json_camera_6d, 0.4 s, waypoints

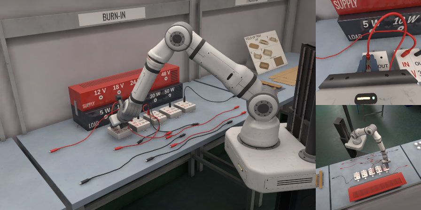R -214 98 1478, -46 38 80, 78 -27 57, 11. Base. Camera 708, -4 -92 -39
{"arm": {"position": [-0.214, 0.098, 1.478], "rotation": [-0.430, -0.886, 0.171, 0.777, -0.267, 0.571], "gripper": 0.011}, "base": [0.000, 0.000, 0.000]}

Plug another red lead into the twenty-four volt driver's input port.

{"arm": {"position": [-0.213, 0.101, 1.478], "rotation": [-0.430, -0.886, 0.171, 0.777, -0.267, 0.571], "gripper": 0.023}, "base": [0.000, 0.000, 0.000]}
